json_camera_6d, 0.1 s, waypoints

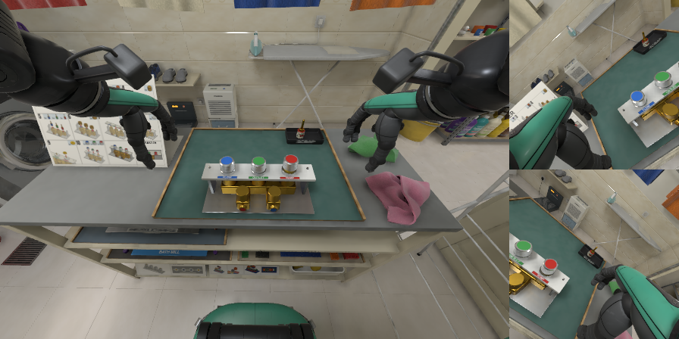R 210 -39 336, 0 68 74, -3 -74 68, 70, tips 15 4 124, 23 89 126, 6 89 125, -10 40 66, -22 39 60. L -190 -44 341, 1 68 73, -8 73 -68, 70, tips 15 -4 125, 24 -89 126, 7 -89 126, -10 -41 66, -22 -39 59. Base. Head 1 39. Camera 451, 0 -68 -73
{"right": {"position": [0.210, -0.039, 0.336], "rotation": [-0.999, 0.028, -0.020, -0.034, -0.737, 0.675], "gripper": 0.070, "thumb": [0.015, 0.004, 0.124], "index": [0.023, 0.089, 0.126], "middle": [0.006, 0.089, 0.125], "ring": [-0.010, 0.040, 0.066], "little": [-0.022, 0.039, 0.060]}, "left": {"position": [-0.190, -0.044, 0.341], "rotation": [0.996, 0.056, -0.063, -0.084, 0.728, -0.681], "gripper": 0.070, "thumb": [0.015, -0.004, 0.125], "index": [0.024, -0.089, 0.126], "middle": [0.007, -0.089, 0.126], "ring": [-0.010, -0.041, 0.066], "little": [-0.022, -0.039, 0.059]}, "base": [0.000, 0.000, 0.000], "head": [0.010, 0.674]}

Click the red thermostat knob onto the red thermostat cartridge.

{"done": true}
